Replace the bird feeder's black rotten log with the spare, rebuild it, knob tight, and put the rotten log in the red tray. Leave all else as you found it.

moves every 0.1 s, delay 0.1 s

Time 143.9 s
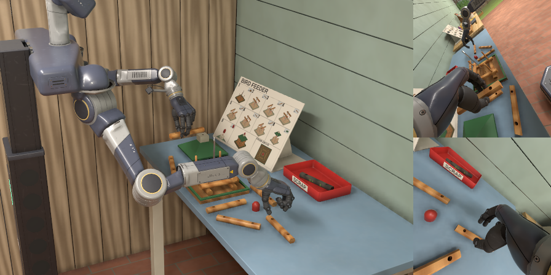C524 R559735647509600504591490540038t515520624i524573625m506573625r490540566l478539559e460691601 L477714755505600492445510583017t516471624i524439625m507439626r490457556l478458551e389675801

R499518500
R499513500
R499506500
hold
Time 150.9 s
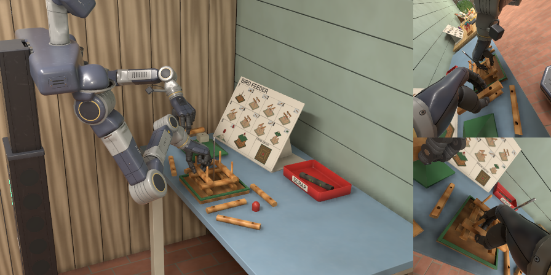C524 R495735717509600500590492542017t516530625i524561625m506561625r490543556l478542551e456706629 L477714755505600492445510583017t516471624i524439625m507439626r490457556l478458551e389675801

hold
hold
R500500499t501516495i498492497m500491496 L500499498
Rt500506499i499497499m500497499 L501499496
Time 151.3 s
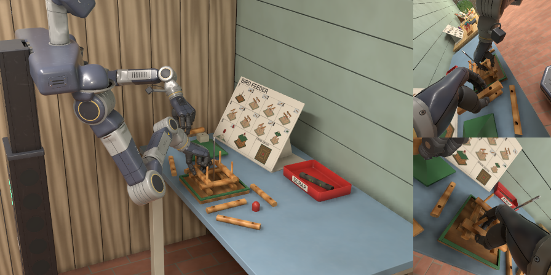C524 R495736717509600500590492542017t516530625i524561625m506561625r490543556l478542551e455707629 L477714755505600492445510583017t516471624i524439625m507440626r490457556l478458551e389675801

Rt500499500i500501500m500501500 L502499495
R500499499t500498500i501502500m500502500 L502498495500501500500
R499492499t500497500i501504500m500503500 L503498494
R499482499t500497500i500504500m500504500 L503498493500501500500
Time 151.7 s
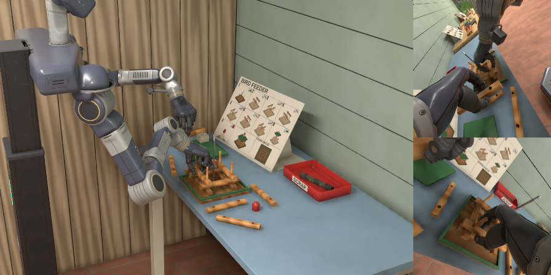C524 R495735717509600500590492542022t515527625i525564625m506563625r490543556l478542551e456706629 L479713753505600491446510583017t516471624i524439625m507440626r490457556l478458551e391675801

R499470499t500493500i500509501m500510500r500498504l500498504 L504498491
R499463499t500495500m500508500r500499504l500499503 L506497488500502500500
R499461499i499505500r500498507l501498506e521487508 L508497486
R498463498500499500500r500500504l501500503e520486507 L510496484501502499500
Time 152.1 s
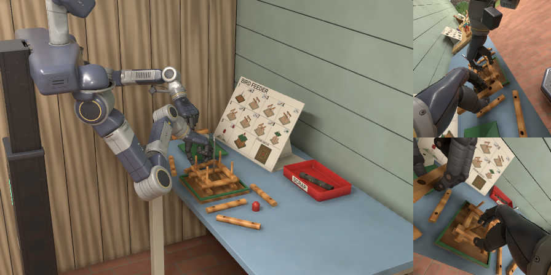C524 R495722717509600500590491542036t515521625i525572626m506572625r490542559l478540554e460704631 L481713750504600491448510585017t516471624i524439625m507440626r490457556l478458551e394674800

R495473494500497500500r500500504l500500503e512491500 L511496483501502499500
R491484489500493500500r500500502l500500502 L511496481500503499500
R486492483500488500500r500500502 L512495479500503500500
R481497477500483500500 L512495478500503500500e522493493
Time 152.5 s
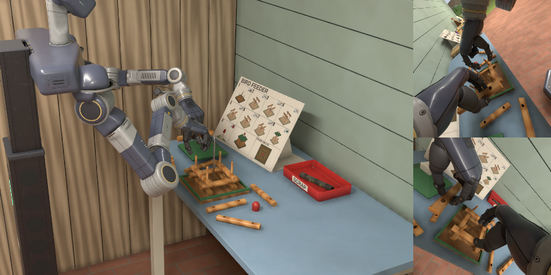C524 R492712714509600501587491549037t515521625i523572625m506573626r490541564l478540558e465700631 L486711742505600491451510587017t516471624i524439625m507440626r490457556l478458551e401673798

R480499473501481501500r500500501l501500501 L512496478500503499500
R482499473501481501500r500499501 L512497479500503499500
R487500473500481500500e475501465 L511498481
R493500471500481500500r500499501 L510499483500502500500
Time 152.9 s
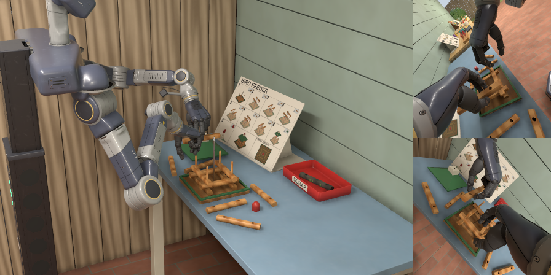C524 R484712701508600505567491574037t515521625i523572625m506573626r490540565l479540559e451704613 L493710732504600491455510589017t516471624i524439625m507440626r490457556l478458551e412670794

R500499470500481501500l500499501 L509501486500502500500
R506500469500481501500 L508503487500502499500
R510501469500481501500 L506506490
R513502470500481501500 L503508493500501500500
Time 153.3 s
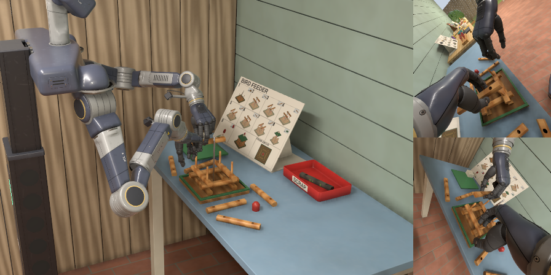C524 R485712689506600507546491588037t515521625i523572625m506573626r490540566l479539560e445701601 L496711727505600491457510590017t516471624i524439625m507440626r490457556l478458551e417670791

R515504473500481500500 L501509496
R516507477501481500500 L501509497
R517510482501481501500 L500509498e502501498
R518513487500480501500 L500508499
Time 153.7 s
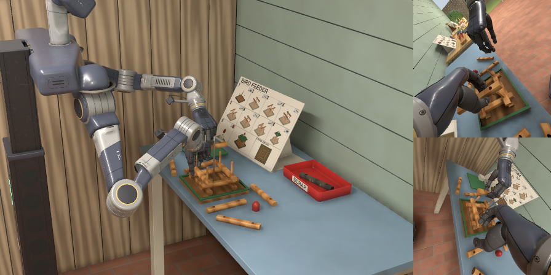C524 R493715677502600509516491598037t515521625i523572625m506573626r490540566l479539560e444694592 L497716725504600491458510590017t516471624i524439625m507440626r490457556l478458551e419672789

R519517491500480500500
R521520495500481500500 L499501500
R522522498500481500500 L498500500
R522524499500481500500
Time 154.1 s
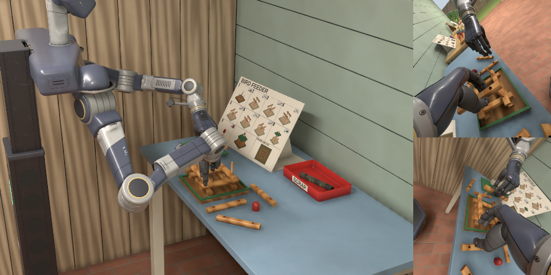C524 R502723675499600509490491599037t515521625i523572625m506573625r490540566l479539560e451691593 L498717725504600491458510590017t516471624i524439625m507440626r490457556l478458551e419672788

R522524500501481499500
R521525500500482499500
R516525500500486500500e524491518
R511524500500490500500
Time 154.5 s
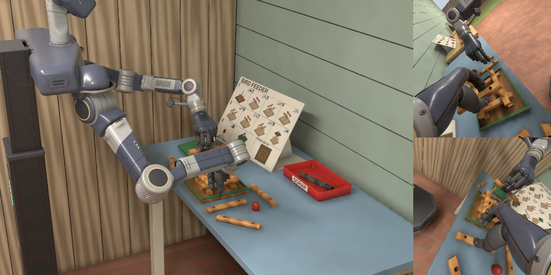C524 R511734675496599509463490592037t515521625i523572625m506573625r490540566l479539560e463688601 L498717725504600491458510590017t516471624i524439625m507440626r490457556l478458551e418672788

R505522499500495499500
R501518500
R499510500
R498503500
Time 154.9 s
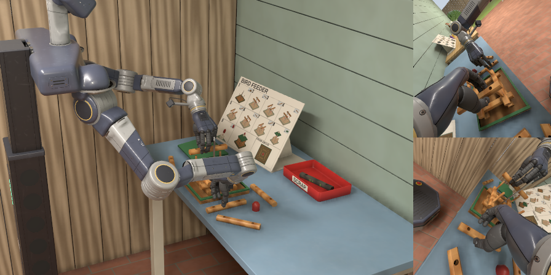C524 R514743675496599510457490590037t515521625i523572625m506573626r490540566l479539560e467688606 L498717725504600491458510590017t516471624i524439625m507440626r490457556l478458551e418672789

hold
hold
L499501499501501499500
L498502499502502497500
L498503499
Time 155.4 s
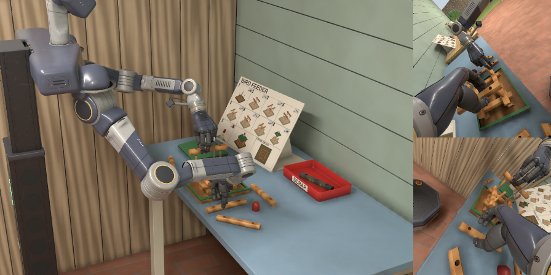C524 R513743675496599509457490590037t515521625i523572625m506573625r490540566l479539560e467688606 L498717725505600492458509590017t516471624i524439625m507440626r490457556l478458551e418672788

R499499500 L499504500
L499506500
L499507500
L499510500
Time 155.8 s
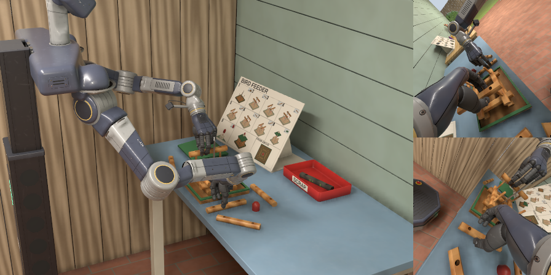C524 R514743675496599509457490590037t515521625i523572625m506573626r490540566l479539560e467688606 L498720724506600493460509591017t516471624i524439625m507440626r490457556l478458551e418674788

L498514500
L498519500
L499521500
L499518500
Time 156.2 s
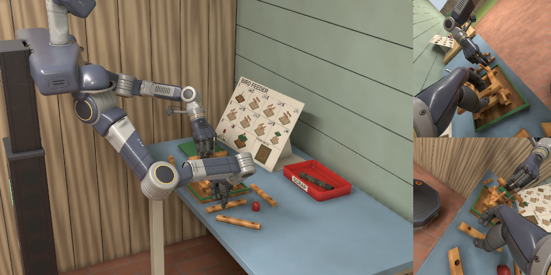C524 R514743675496599509457490590037t515521625i523572625m506573625r490540566l479539560e467688606 L498727724506600493459509591017t516471624i524439625m507440626r490457556l478458551e417678786

L499512500e501502498
hold
L499500500
hold
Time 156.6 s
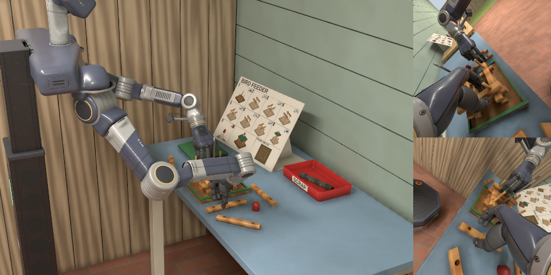C524 R514743675496599509457490590037t515521625i523572625m506573626r490540566l479539560e467688606 L498732724507600493460509591017t516471624i524440625m507440626r490457556l478458551e417679786

hold
R500505499500499500500t500506500i500495500m500495500 Lt501490497i499505498m500505498
R500511499500498500500 Lt501500500i500501500m500501500
R499513500t500506500m500495500 Lt500501500i500498500m500498500
R499511501t500506500i500495500m500495500 L498498500t500502500i500497500m500497500
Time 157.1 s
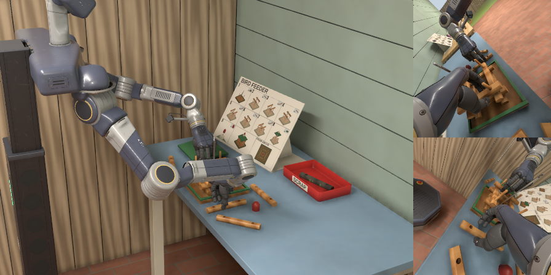C524 R514747674496599509456490589028t515526625i523568625m506568626r490540566l479539560e467689607 L498732724507600493460509591019t516473624i524439625m507439626r490457556l478458551e417679786

R499506501t500505500m500495500 L498491501t500503500i500496500m500496500
R498501500499500500500t500505500i500495500m500494500 L499482501t500507500i500491500m500490500r500501502l500501501
R498501501t499506500i500495500m500494500 L500471500i500491500m500490499r500501504l501503503
Rt500503499i500499500m500499499 L499464500t499503500l500501504
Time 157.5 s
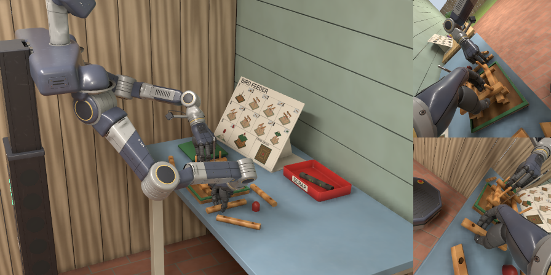C524 R514748674496600509456490589020t515529625i524564625m506564626r490540566l479539560e467689608 L497728724507600493460509591027t516476624i524434625m507434626r490458556l478458551e417677786

Rt501511497i500497499m500496498r500500499l500501499 L496469503500498500500r500501506l500501503
Rt501519493i499494497m500493496r500500497l501500497 L494477507500496500500l500499504e496488510
Rt502524491i498490496m500489495 L490487512500491500500r500501505l501501504
Rt502522492r500500497l501500497 L486494515500486500500r500500502l501501504
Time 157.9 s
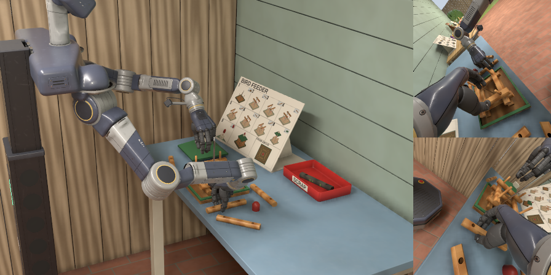C524 R514749674496600508456491589018t515531625i524563625m506563626r490540565l479539559e468689608 L497715726507600493457509590037t515479624i524428625m507427625r490459563l478460555e417672790

Rr500500497l501500497 L482497519499483500500r500500502
R498499500 L480499522499482500500
R498493500r500500497l500500498 L480502522499481501500e468502515
R499484501r500501497l500500498 L481504521499481501500
